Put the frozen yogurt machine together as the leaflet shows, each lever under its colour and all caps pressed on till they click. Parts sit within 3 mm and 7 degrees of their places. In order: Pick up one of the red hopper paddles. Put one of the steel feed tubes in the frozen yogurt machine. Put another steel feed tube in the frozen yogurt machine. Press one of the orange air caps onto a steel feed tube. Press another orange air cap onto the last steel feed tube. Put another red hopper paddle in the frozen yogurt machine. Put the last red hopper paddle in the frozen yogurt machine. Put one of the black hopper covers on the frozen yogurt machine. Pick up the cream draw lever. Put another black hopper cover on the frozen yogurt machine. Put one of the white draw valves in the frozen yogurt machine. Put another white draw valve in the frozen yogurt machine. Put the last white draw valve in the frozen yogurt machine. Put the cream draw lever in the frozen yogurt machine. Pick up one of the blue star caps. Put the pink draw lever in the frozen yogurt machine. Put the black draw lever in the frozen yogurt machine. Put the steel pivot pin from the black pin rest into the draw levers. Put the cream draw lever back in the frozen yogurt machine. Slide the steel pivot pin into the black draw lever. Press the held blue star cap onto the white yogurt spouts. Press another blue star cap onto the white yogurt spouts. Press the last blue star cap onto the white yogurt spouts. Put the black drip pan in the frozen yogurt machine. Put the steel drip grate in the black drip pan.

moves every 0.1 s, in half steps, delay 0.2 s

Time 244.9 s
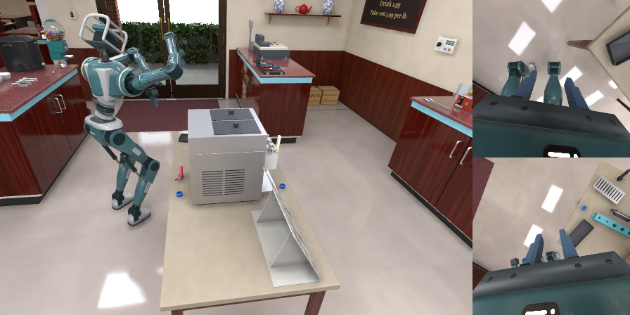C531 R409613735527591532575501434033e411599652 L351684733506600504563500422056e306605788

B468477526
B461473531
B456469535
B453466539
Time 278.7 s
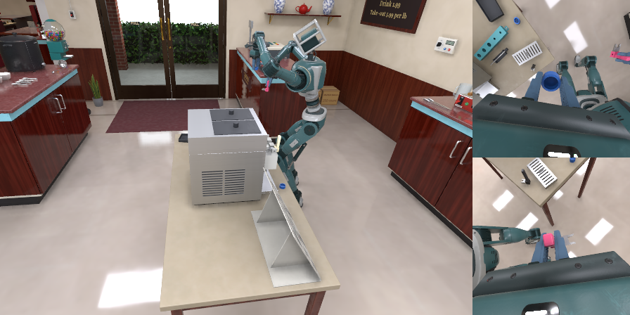C531 R572662803472580447412500547013e632596890 L539614743495600504568500573034e556597677

B464516474
B467515476
B470514478
B473513480
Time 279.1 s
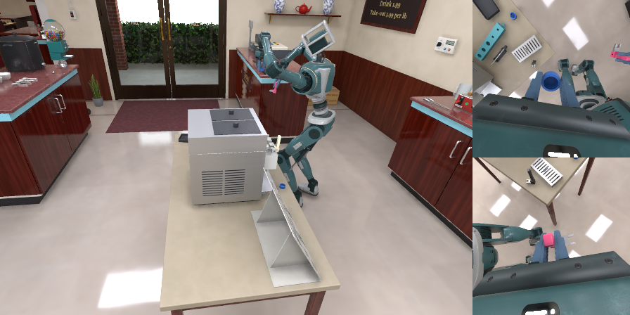C531 R584662796468580449415500553013e648596880 L547614738495600504573500568034e559597673

B476511483
B479509485
B482508487
B485507489
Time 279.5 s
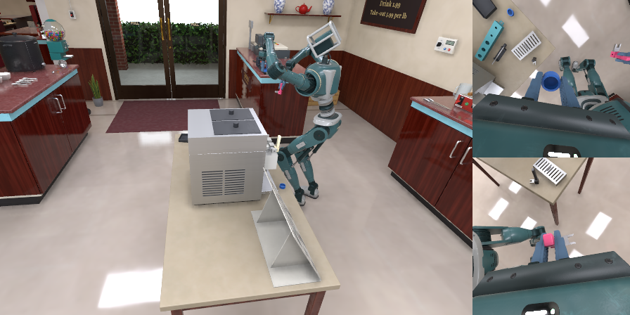C531 R594662789465580451419500558013e665596867 L553614734496600505577500563034e561597667

B488505492
B492503494
B496502496
hold
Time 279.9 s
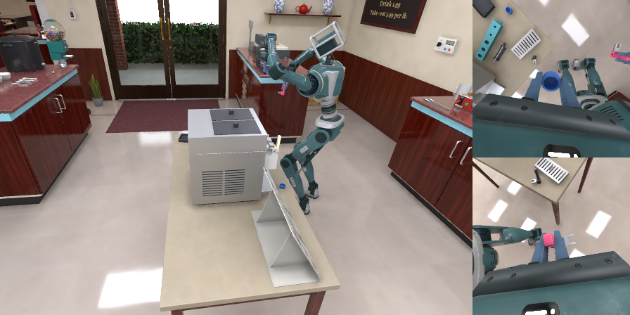C531 R598662786463580452420500561013e671596862 L556614732496600505579500561034e562597664

hold
hold
hold
hold
B500502503
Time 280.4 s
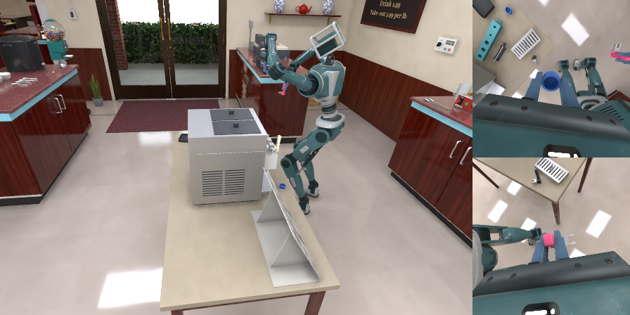C531 R599662786463580452421500561013e672596862 L556614732496600505579500561034e562597664

B499505508
B499509513
B498512517
B498515521
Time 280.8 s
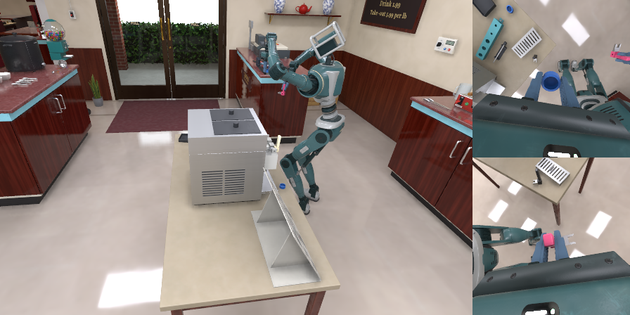C531 R597662783464580451419500559013e668596860 L555614728496600505578500563034e563597660

B497518526
B497520530
B496523534
B496526538
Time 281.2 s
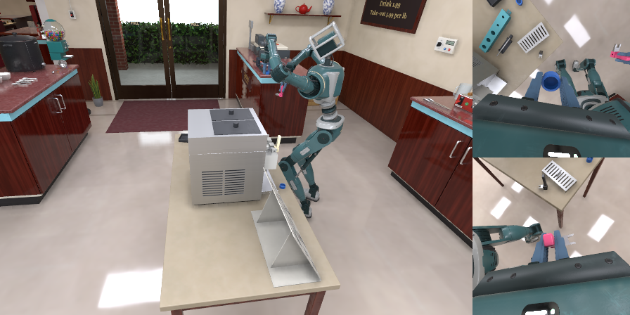C531 R591662772468580449416500554013e659596855 L553614715495600504574500568034e565597650

B495528542
B495530545
B495532547
B494533549
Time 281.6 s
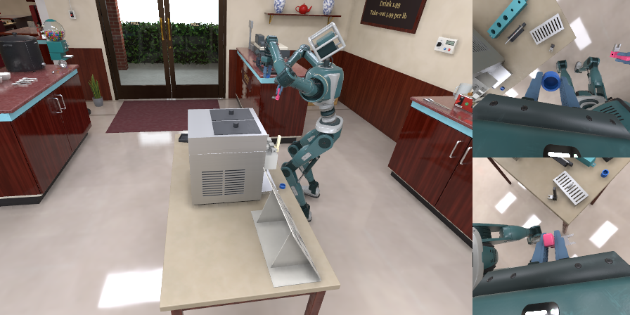C531 R581662749475580445409500542013e636596839 L552614687495600504564500577034e573597622

B494535552
B493537555
B493537555
B493538556
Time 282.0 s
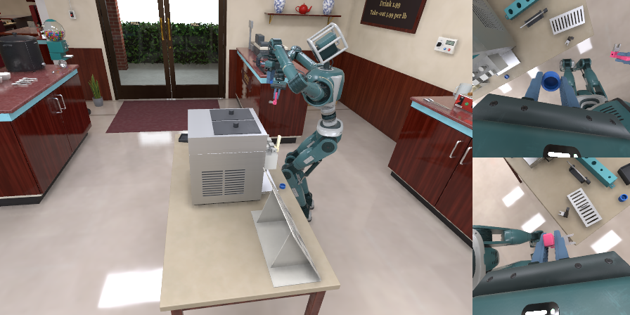C531 R575662725483580442404500529013e619596824 L554614659494600503552500585034e582597602

B493538557
B493538558
B493538558
B493538557
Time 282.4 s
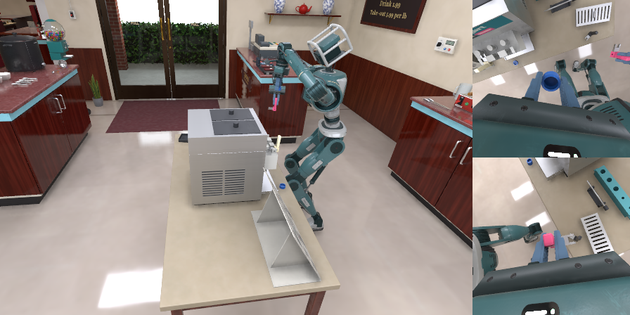C531 R572662689494580440400500509013e594596792 L564614621494600502535500594034e605597567

B493538555
B494537554
B494536553
B494534551
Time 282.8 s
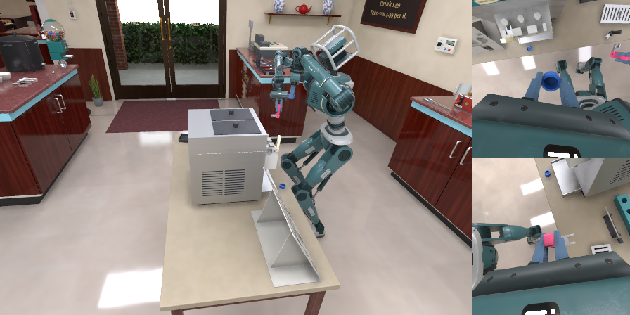C531 R575662658505580440400500492013e579596763 L579614589494600501518500598034e629597543

B494532548
B495531546
B495529543
B496526539
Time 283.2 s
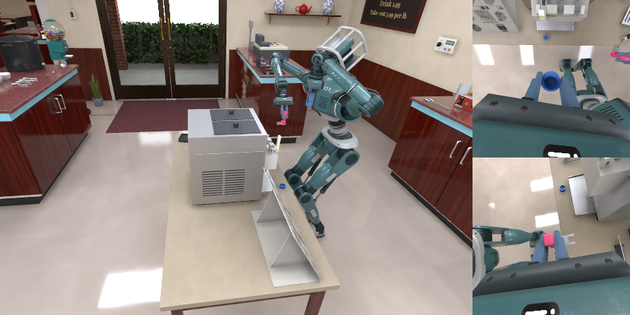C531 R582662632514580441403500477013e570596736 L596614564494600500503500600034e652597526

B496524535
B497522532
B497518528
B498515523
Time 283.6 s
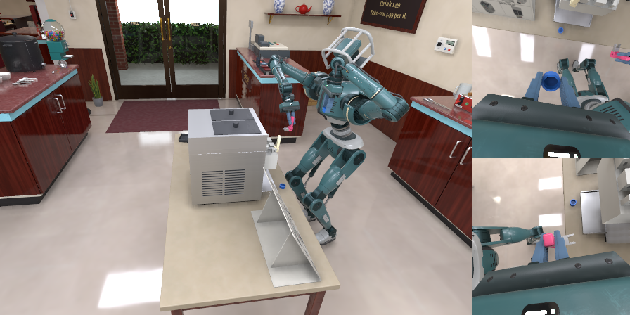C531 R589662613520580443406500467013e566596716 L611614548494600499492500600034e671597516

B498513518
B499510514
B499506510
B499503505
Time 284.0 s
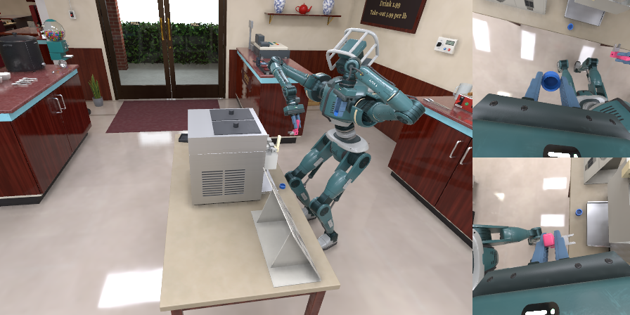C531 R594662603523580444408500461013e565596704 L620614539494600499486500599034e682597511

hold
hold
hold
hold
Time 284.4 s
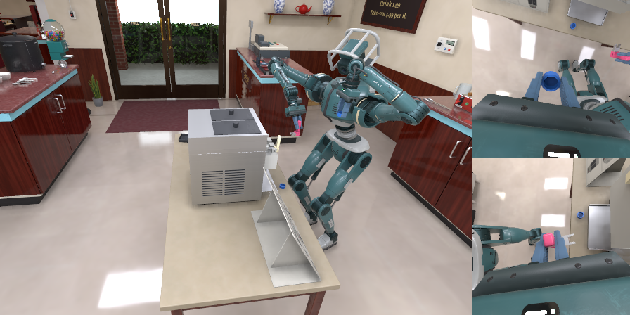C531 R595662602524580445408500460013e565596703 L621614538494600499485500599034e683597511

hold
R490494496
R475488489
R453490481
R434494472
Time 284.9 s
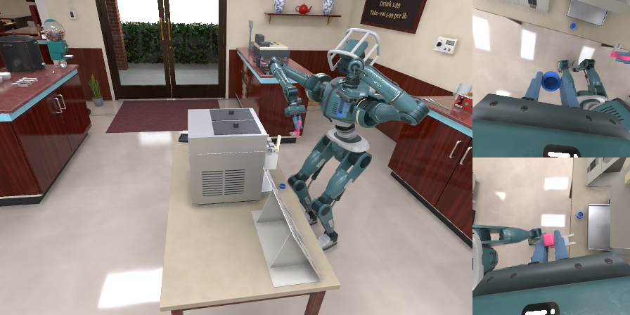C531 R593661602524580445408500460013e564597703 L621614538494600499485500599034e683597511

R419502465e486530477
R414508462e486528470
R422508467e488526471
R439508476e491520477
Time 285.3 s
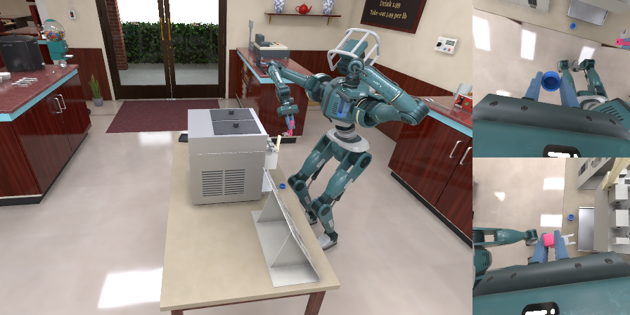C531 R581661596524580445408500460013e562602700 L621614538494600499485500599034e683597511

R456504483
R475502489500498500500
R487500494
hold
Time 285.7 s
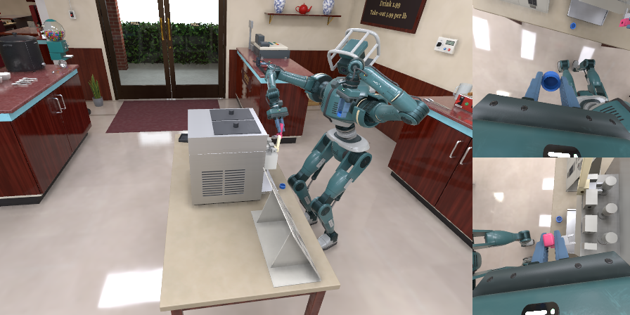C531 R566662590524580445408500460013e560607694 L621614538494600499485500599034e683597511

R500500500
hold
hold
hold
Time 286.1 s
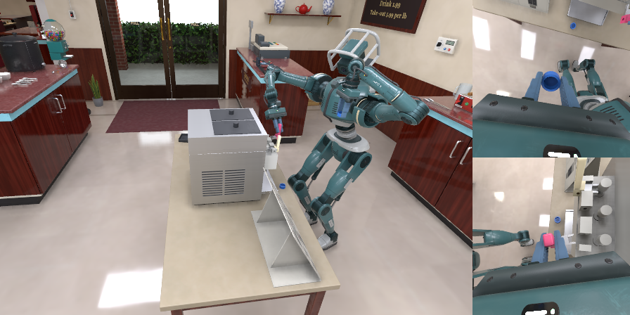C531 R565662589525580445409500459013e560608694 L621614538494600499485500599034e683597511

R497498497500502500500
R495496496502502501500
R493498496
R493500499
R492500501
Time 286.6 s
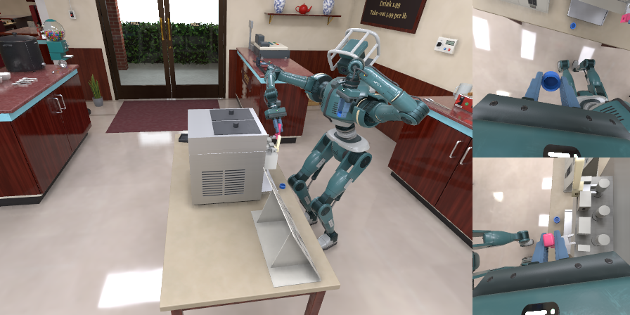C531 R564662589524580445408500460013e560607693 L621614538494600499485500599034e683597511

R490500502
R492500501500502500500
R494500498500506500500
R491500495500510500500
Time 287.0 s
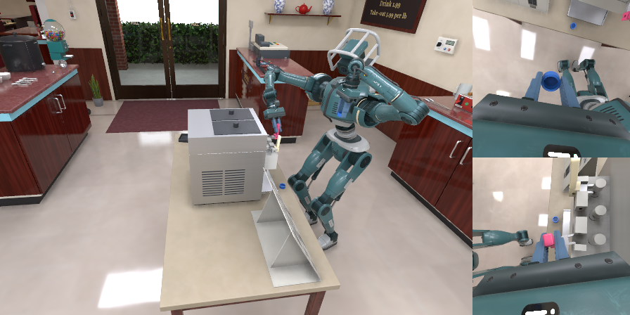C531 R563662589524580445408500460013e560608693 L621614538494600499485500599034e683597511

R491500492502512501500
R491500492502514501500
R491498492500516500500
R491500492500518500500e505480497
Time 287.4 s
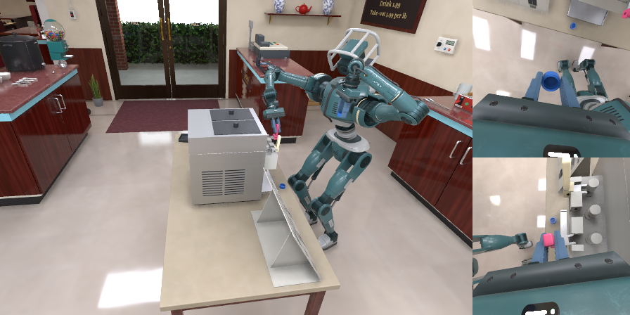C531 R561662587519580443405500468013e560606692 L621614538494600499485500599034e683597511

R490500494500518500500e507476495
R490500494500518500500
R490498494500516500500
R491498495
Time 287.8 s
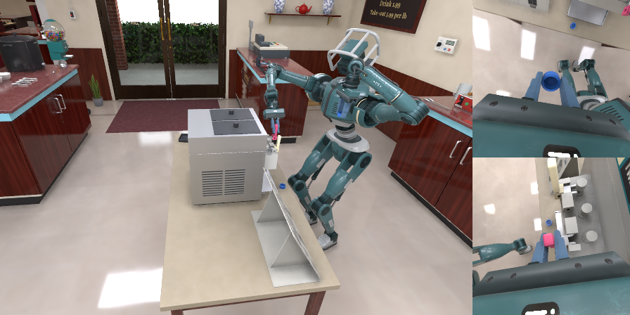C531 R559662585511580441402500481013e561602691 L621614538494600499485500599034e683597511

R491500498502504501500
R490500499
R490500499
R493500499
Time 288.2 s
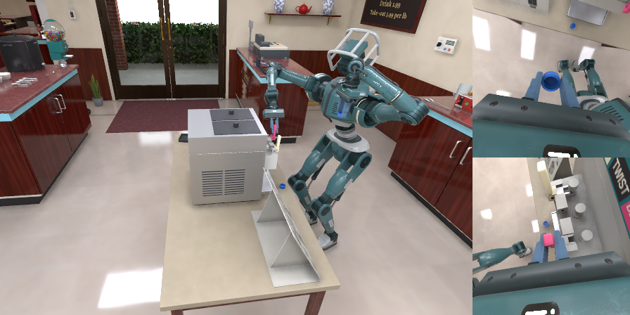C531 R557662585508580441401500486013e561601690 L621614538494600499485500599034e683597511

R493500499
R496502499
R497504500
R497504500
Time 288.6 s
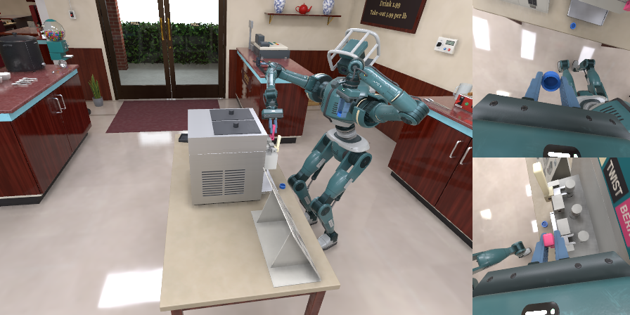C531 R556662584509580441401500486013e561602690 L621614538494600499485500599034e683597511

R499504502
R500506500
R500506500
R500504500
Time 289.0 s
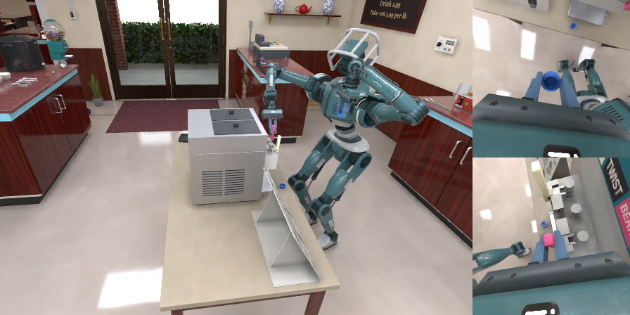C531 R555663584508580441401500486013e561603690 L621614538494600499485500599034e683597511

R500506500
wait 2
R497504500
R494500500500498500500
R492498501
R490498499
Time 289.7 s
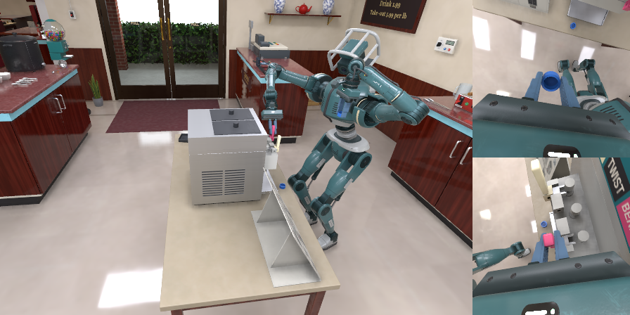C531 R555663584508580441401500486013e561603690 L621614538494600499485500599034e683597511

R489498498500500500500
R489498498
R490498499498500499500
R490500499
